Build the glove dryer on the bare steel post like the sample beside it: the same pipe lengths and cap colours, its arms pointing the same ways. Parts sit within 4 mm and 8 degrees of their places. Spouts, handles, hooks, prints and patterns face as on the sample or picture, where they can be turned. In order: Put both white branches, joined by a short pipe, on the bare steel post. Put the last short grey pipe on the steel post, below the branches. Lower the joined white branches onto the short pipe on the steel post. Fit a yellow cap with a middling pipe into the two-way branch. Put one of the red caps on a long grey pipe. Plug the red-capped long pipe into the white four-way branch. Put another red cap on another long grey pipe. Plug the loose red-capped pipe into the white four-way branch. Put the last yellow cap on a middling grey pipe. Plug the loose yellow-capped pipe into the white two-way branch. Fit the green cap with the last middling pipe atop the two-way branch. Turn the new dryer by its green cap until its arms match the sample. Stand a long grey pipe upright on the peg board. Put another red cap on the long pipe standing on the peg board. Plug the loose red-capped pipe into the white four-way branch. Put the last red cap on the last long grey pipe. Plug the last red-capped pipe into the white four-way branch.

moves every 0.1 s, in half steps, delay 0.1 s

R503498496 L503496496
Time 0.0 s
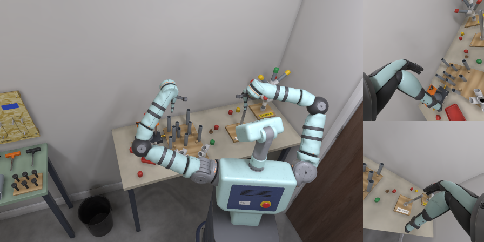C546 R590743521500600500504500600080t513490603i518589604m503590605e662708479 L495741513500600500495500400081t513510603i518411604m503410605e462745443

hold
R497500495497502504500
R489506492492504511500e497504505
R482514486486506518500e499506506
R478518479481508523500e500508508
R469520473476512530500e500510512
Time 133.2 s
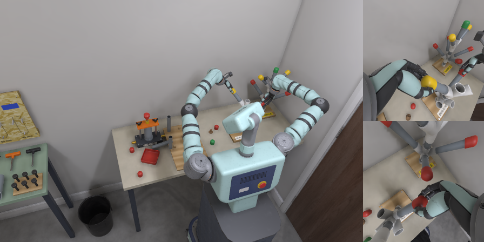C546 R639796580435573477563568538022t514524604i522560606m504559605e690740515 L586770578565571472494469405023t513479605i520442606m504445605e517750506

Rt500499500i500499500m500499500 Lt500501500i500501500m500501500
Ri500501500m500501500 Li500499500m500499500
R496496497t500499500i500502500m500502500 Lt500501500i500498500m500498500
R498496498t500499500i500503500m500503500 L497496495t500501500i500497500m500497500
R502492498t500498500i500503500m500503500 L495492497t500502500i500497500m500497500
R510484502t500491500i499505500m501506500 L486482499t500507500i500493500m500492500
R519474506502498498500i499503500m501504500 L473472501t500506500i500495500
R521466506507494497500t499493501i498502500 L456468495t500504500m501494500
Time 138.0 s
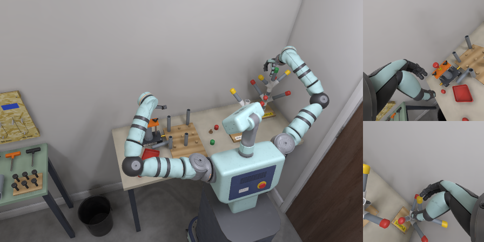C546 R635738586500600500468500595040t513513605i520566606m505566606e685730514 L463750500500600499532499405040t512487605i520434606m505435605e456740414

B501532519
B501542526
B502550531
B502557534
R501496496 B501562537
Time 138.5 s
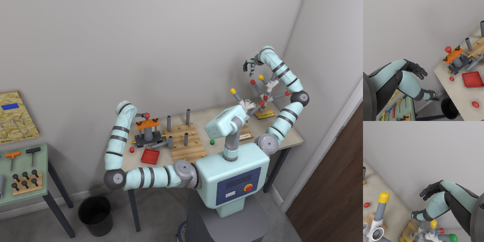C546 R600738583500600500459500591040t513513605i520566606m505566606e659729516 L436751482501600500540499408040t512487605i520434606m505435605e440740397

B501565539
B501565540
B501564540
B501562538
B502558535
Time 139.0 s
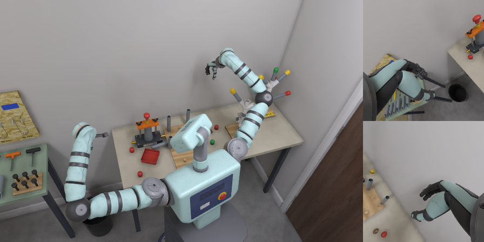C546 R543738571500600500446500584040t513513605i520566606m505566606e614730514 L396751447501600500553499415040t512487605i520434606m505435605e413740365

B502551531
B501542526
L509494504500500502500 B501533520
L512492502 B501522513
B500511507
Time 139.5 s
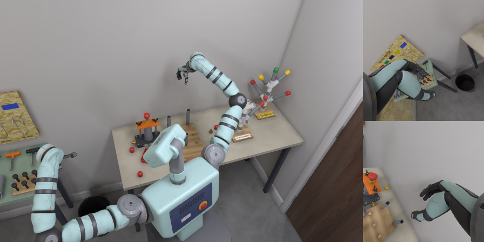C546 R506738558500600500438500578040t513513605i520566606m505566606e580730508 L373751420501600500562500421040t512487605i520434606m505435605e397740338

hold
hold
hold
hold
hold
